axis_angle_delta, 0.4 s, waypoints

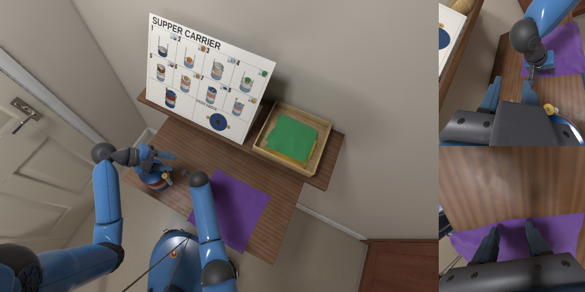R 439 96 36, 0 0 -100, 100 0 0, 49. L 446 222 275, 45 -71 -54, -77 0 -64, 39. Base. Camera 293 -51 1037, 36 17 -92, 47 -88 2

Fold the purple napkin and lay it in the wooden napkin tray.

right position: -0.2 -0.1 -2.3
left position: 0.0 0.0 0.0; gripper: 3.8
base: 0.0 0.0 0.0
